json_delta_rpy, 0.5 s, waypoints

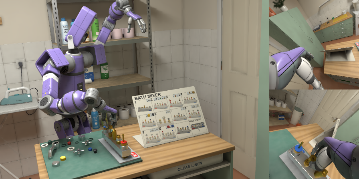R 476 -239 132, 0 0 -100, 30 95 0, 20, tips 16 29 124, 24 65 125, 6 64 125, -10 43 56. L 348 279 616, 0 0 -100, -100 0 0, 96, tips 15 12 123, 21 -106 124, 4 -106 125, -13 -107 122. Base. Camera 1443 -1408 704, -54 80 -24, 84 54 -7

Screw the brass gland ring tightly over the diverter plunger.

{"right": {"position": {"x": -0.1, "y": 0.0, "z": -8.9}, "rotation": {"roll": 0.0, "pitch": 0.5, "yaw": 0.0}, "grip": 0.06, "thumb": {"thumb_x": 0.8, "thumb_y": 9.9, "thumb_z": -2.7}, "index": {"index_x": -0.8, "index_y": -3.8, "index_z": -1.1}, "middle": {"middle_x": -0.1, "middle_y": -5.4, "middle_z": -2.7}, "ring": {"ring_x": 0.0, "ring_y": -0.8, "ring_z": 0.6}}, "left": {"position": {"x": 0.1, "y": 0.0, "z": 0.0}}, "base": {"forward": -0.1, "left": 0.1, "turn_left": 0.0}}
